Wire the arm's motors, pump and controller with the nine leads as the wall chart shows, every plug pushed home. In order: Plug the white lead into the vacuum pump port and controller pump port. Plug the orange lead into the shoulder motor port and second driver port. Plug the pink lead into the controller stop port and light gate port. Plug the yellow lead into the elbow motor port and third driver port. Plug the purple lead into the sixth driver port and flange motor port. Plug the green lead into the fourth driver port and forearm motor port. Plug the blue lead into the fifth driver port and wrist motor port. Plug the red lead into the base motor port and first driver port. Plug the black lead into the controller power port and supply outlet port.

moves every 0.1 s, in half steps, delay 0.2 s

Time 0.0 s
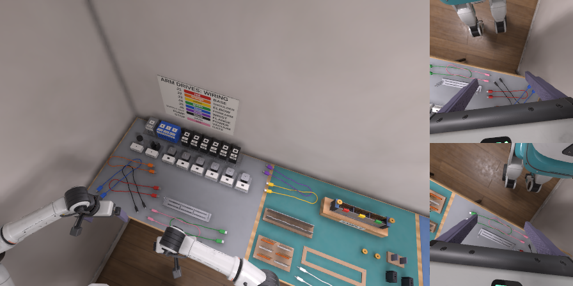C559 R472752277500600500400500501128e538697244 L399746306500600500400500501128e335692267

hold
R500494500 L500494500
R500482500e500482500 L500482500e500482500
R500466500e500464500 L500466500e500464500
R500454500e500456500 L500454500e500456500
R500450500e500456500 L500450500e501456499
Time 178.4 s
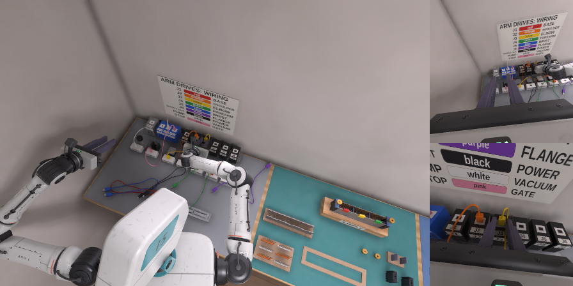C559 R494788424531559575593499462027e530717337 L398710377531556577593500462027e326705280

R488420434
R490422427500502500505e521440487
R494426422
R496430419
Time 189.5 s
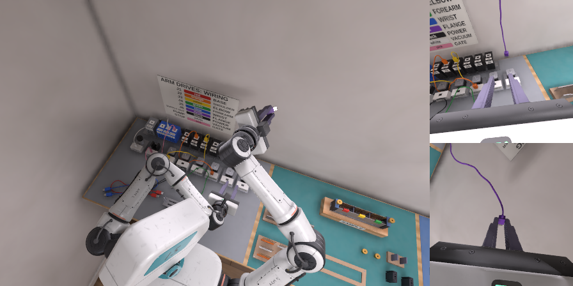C559 R549647369552536578461429559017e557657266 L530774349534557575591501458038e453706345

R507482498 L508506494499502499500
hold
L500500500
hold
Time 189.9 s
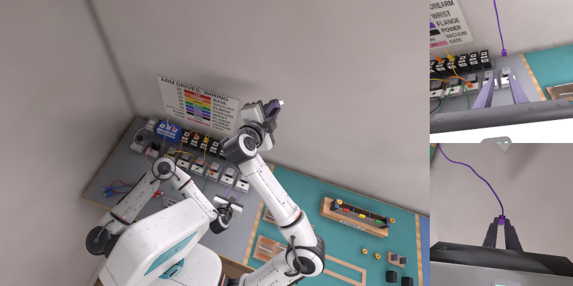C559 R550643369552535578461428557017e557656265 L531775348535557574590500457038e455707344

R500500500
hold
hold
hold
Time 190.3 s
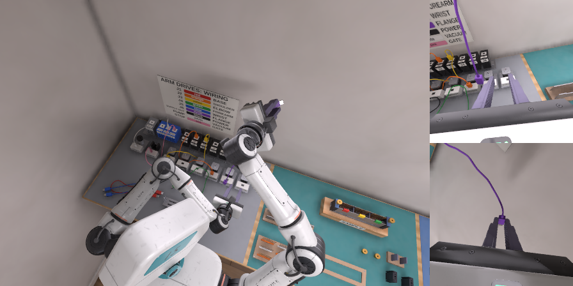C559 R551643369552535578461428557017e557656265 L532775348535557574590500457038e455707344

hold
hold
hold
hold
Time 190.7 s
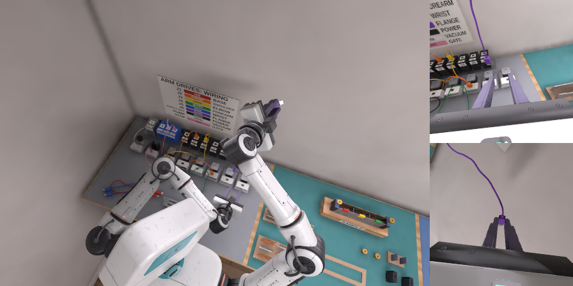C559 R550643369552535578461428558017e557656265 L531775348535557574590500457038e455707344

hold
hold
hold
hold
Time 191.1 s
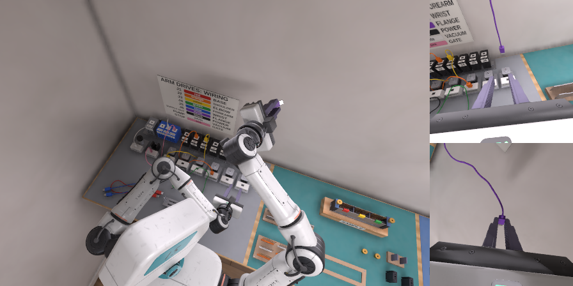C559 R550643369552535578461428558017e557656265 L531775348535557574590500457038e455707344

hold
hold
hold
hold
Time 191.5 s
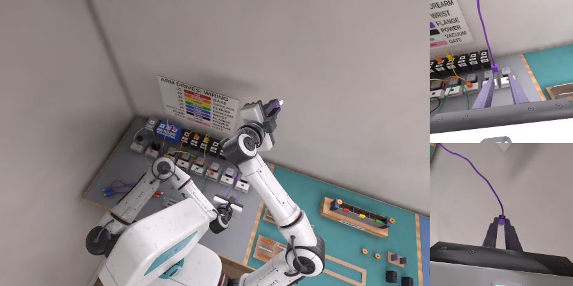C559 R550643369552535578461428558017e557656265 L531775348535557574590500457038e455707344

hold
hold
hold
hold
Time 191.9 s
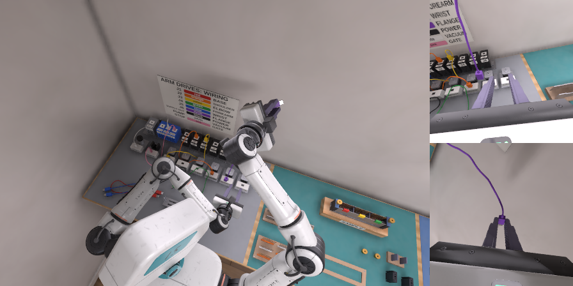C559 R550643369552535578461428558017e557656265 L531775348535557574590500457038e455707344

hold
hold
hold
hold
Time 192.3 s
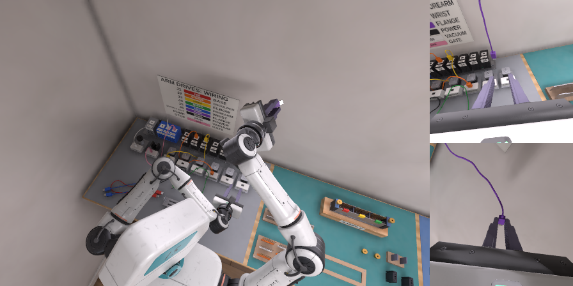C559 R550643369552535578461428558017e557656265 L531775348535557574590500457038e455707344

hold
hold
hold
hold
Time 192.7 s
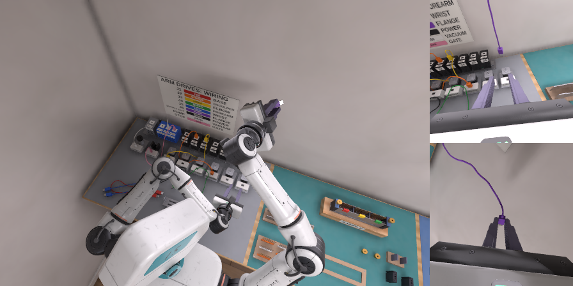C559 R550643369552535578461428558017e557656265 L531775348535557574590500457038e455707344

hold
hold
hold
hold
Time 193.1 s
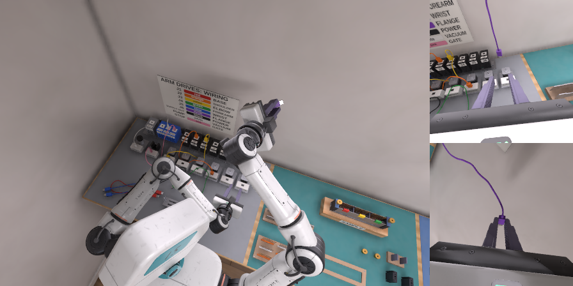C559 R550643369552535578461428558017e557656265 L531775348535557574590500457038e455707344

hold
hold
hold
hold
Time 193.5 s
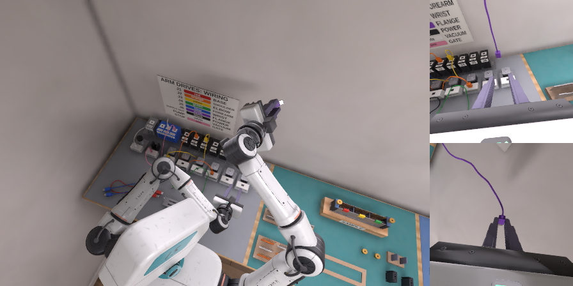C559 R550643369552535578461428558017e557656265 L531775348535557574590500457038e455707344

hold
hold
hold
hold
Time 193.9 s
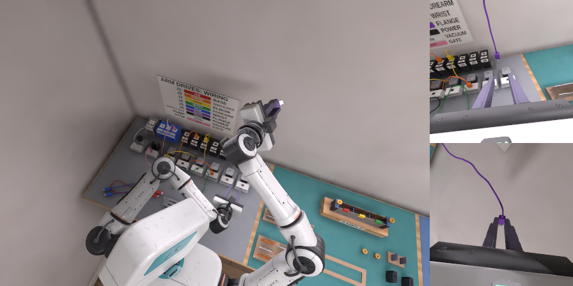C559 R550643369552535578461428558017e557656265 L531775348535557574590500457038e455707344

hold
hold
hold
hold
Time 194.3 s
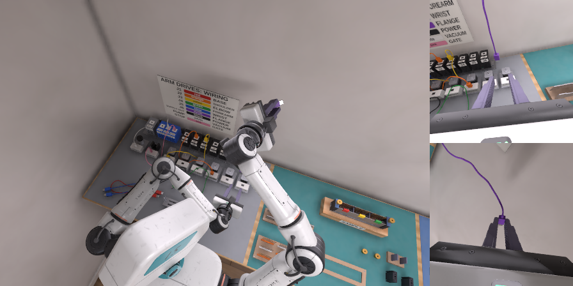C559 R550643369552535578461428558017e557656265 L531775348535557574590500457038e455707344

hold
hold
hold
hold
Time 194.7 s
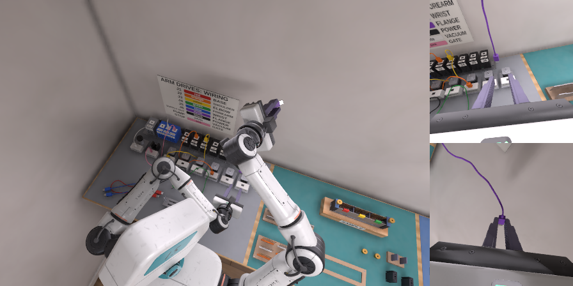C559 R550643369552535578461428558017e557656265 L531775348535557574590500457038e455707344

hold
hold
hold
hold
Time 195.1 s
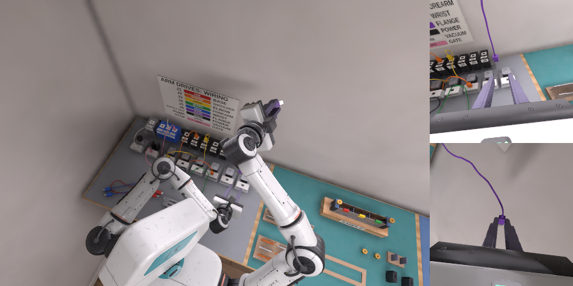C559 R550643369552535578461428558017e557656265 L531775348535557574590500457038e455707344

hold
hold
hold
hold
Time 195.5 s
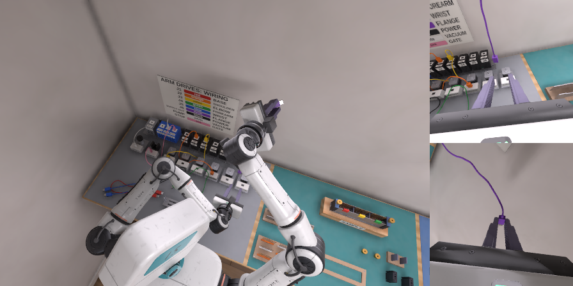C559 R550643369552535578461428558017e557656265 L531775348535557574590500457038e455707344

hold
hold
hold
hold
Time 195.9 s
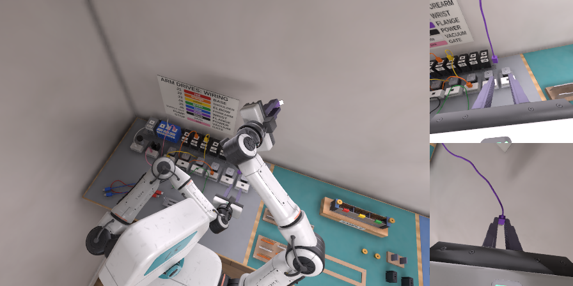C559 R550643369552535578461428558017e557656265 L531775348535557574590500457038e455707344

hold
hold
hold
hold
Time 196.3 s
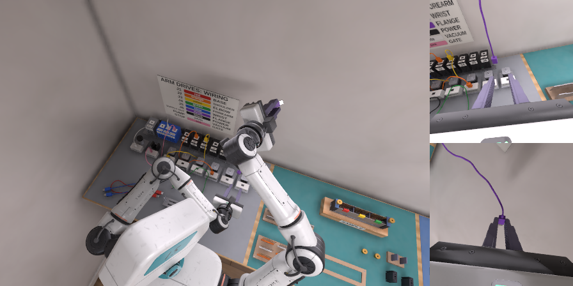C559 R550643369552535578461428558017e557656265 L531775348535557574590500457038e455707344

hold
hold
hold
hold
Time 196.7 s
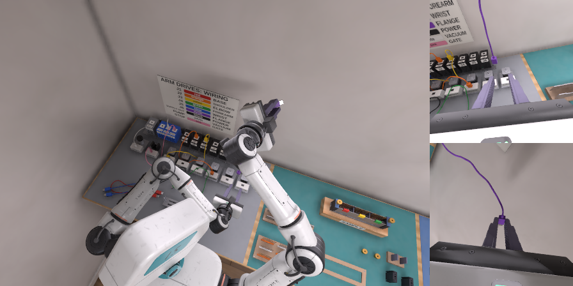C559 R550643369552535578461428558017e557656265 L531775348535557574590500457038e455707344

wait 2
L504500531
L507502559
L509502572
L510502568
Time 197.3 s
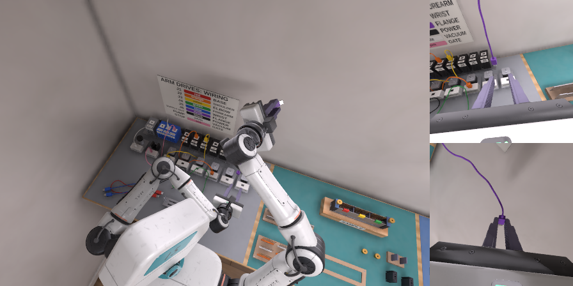C559 R551643369552535578461428557017e557656265 L532775353535557574591500458038e453707345

L513502556
L515500542
L512500528
L509500517
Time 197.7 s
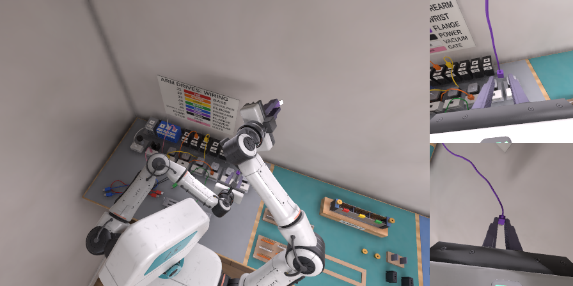C559 R550643369552535578461428558017e557656265 L535775367535558574591500457038e449708348

hold
L501500501
L500500500500500500462
hold
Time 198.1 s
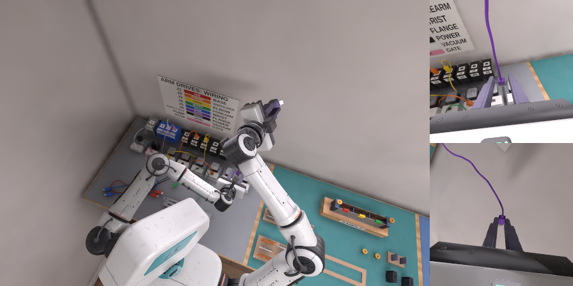C559 R550643369552535578461428558017e557656265 L536775370535558574590500457038e449708348

hold
hold
hold
hold
hold
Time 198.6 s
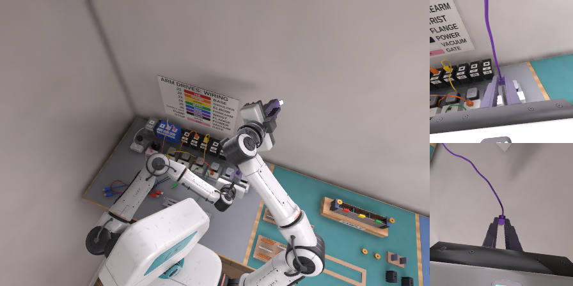C559 R550643369552535578461428558017e557656265 L536775370535558574590500457017e449708348

hold
R513514498499502513500 L499498510
R527532498496506527500 L499498524
R547554495493510543500 L501496540496500502500
R559572490492516555500 L501494551494498503500
R565576487489520561500 L502492557494498503500e486492506
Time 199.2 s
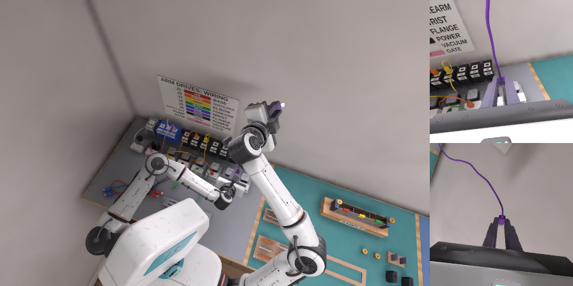C559 R554648369549543576473424560017e560658265 L536775373535558574591500457017e447708349

R565570487486524561500 L503492558493498502500e490494505
R563564486483528558500 L503492558493498502500
R562560487484532554500 L502494557493498502500
R559558487496536548500 L500496552494498503500
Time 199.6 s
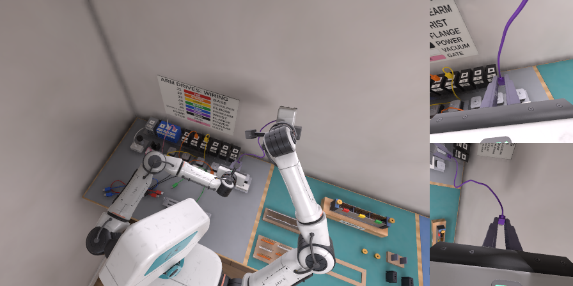C559 R570666365532572562525430567017e567664268 L537773387532563571591500459017e445707350

R555556491507542542500 L500498547494498503500
R551556493518546536500 L501498540496498502500
R548558496525548535500 L501500537496498502500
R547564497529550536500 L502502535496498502500
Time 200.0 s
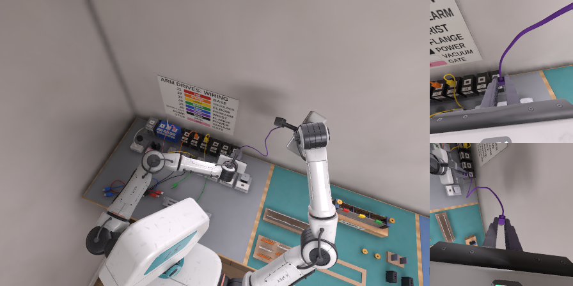C559 R581677363524579556561443555017e575671266 L537773397529566569592500461017e445709350

R545570499529548536500 L502502535496498502500
R544578497531546537500e551554446 L501506534
R544586497531546537500e545556444 L501510534496500502500
R541596497531544540500 L501518531
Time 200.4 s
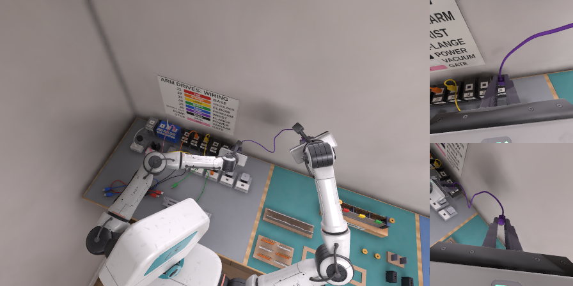C559 R591691363526572564588455515017e587683255 L538773405528569567593500462017e446711350

R534600499531542540500 L501522525499498501500
R525590499529538539500 L500528514499498501500
R514572500525532535500 L500528506
R508550500515520522500 L499526501
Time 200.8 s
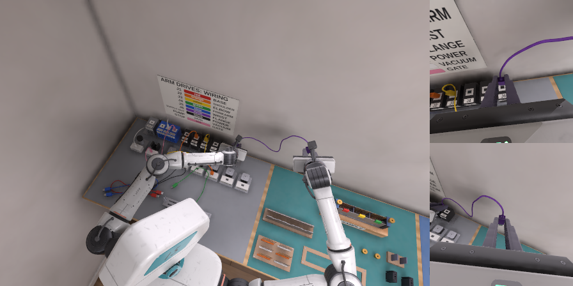C559 R600712362529564571596484476017e595696245 L538778411526571565593500463017e449716349

R506534500506510508500 L499520501
R503518500 L500512500
hold
hold
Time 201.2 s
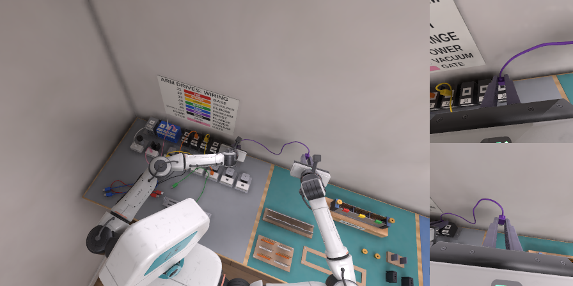C559 R601723362530561573593499463017e596701242 L538783411526571565593500463017e449718349

hold
R500498500501500501500 L499502501
L496506502499498499500
L496510502
L499510501
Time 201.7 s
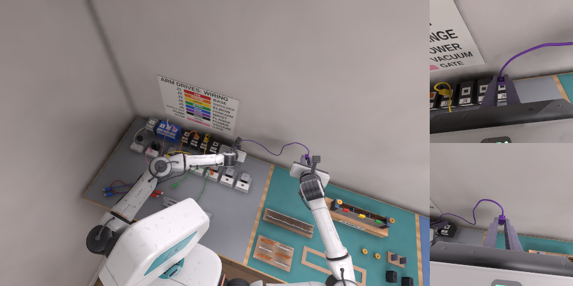C559 R602723362530561574593500463017e596701242 L537783412526571565593500463017e449719349

L499510501
L500512500
L500512500
L500512500
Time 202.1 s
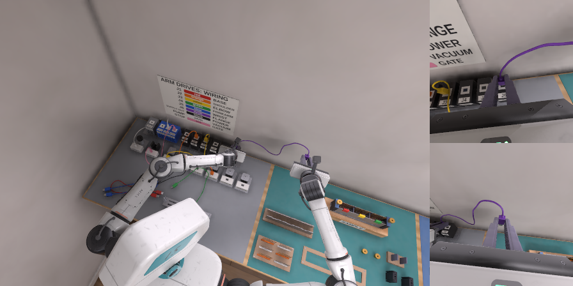C559 R602723362529561574593500463017e596701242 L537786412526571565593499464017e449720349

L500512500
L500510500
L500512497
L499514499
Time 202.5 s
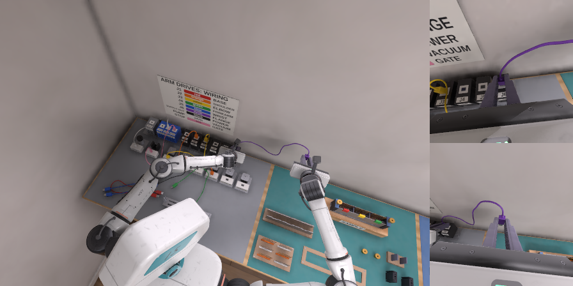C559 R602723362529561574593500463017e596701242 L537788412526571565593500464017e450721348

L499516499
L499518499
L499520499
L499524499e508506497
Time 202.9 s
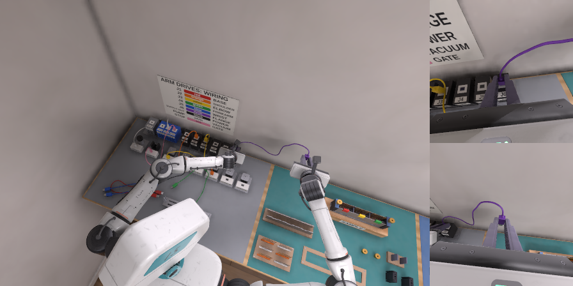C559 R602723362529561574593500463017e596701242 L537789412526571566593499464017e450722348

Re499494499 L499528499
L500530500
L499528499
L499532499
